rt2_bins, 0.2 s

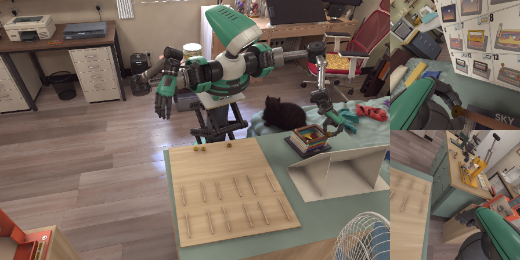R 327 -450 308, 0 0 -100, 76 -65 0, 96, tips 15 -12 123, 21 106 124, 4 106 125, -13 107 122, -28 104 102. L 588 292 100, 0 1 -100, -76 -65 0, 16, tips 17 -32 124, 23 -63 125, 6 -64 125, -10 -40 59, -21 -40 54. Base. Camera 1133 -711 925, -68 32 -66, 42 91 0

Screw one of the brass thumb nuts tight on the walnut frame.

0 128 128 128 128 128 128 0 128 128 128 128 128 128 128 128 128 128 128 128 128 128 128 128 128 128 128 128 58 250 127 128 129 128 128 128 128 128 128 128 128 128 128 127 127 128 128 128
